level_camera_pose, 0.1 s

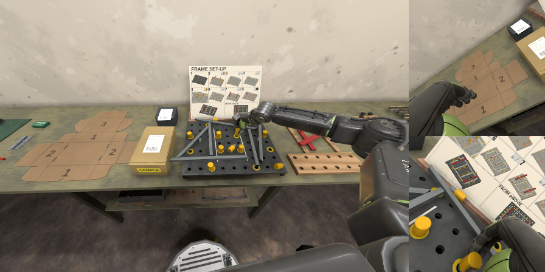R 179 486 532, -6 100 4, -20 -5 98, 17, tips 15 30 124, 24 63 126, 6 61 125, -10 42 56, -22 42 51. L -473 213 120, 0 100 0, 18 0 -98, 96, tips 15 12 123, 21 -106 124, 4 -106 125, -13 -107 122, -28 -104 102. Base. Head -10 45. Camera 1391, 0 71 71, 100 0 0
R545622383494600504480495598017t500500500i500500500m500500500r500500500l500500500 L382553280500600500518500402096t500500500i500500500m500500500r500500500l500500500 B500500500 E500500

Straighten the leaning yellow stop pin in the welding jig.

R545624383494600505480494598003t502517495i498490497m500494498r499500501
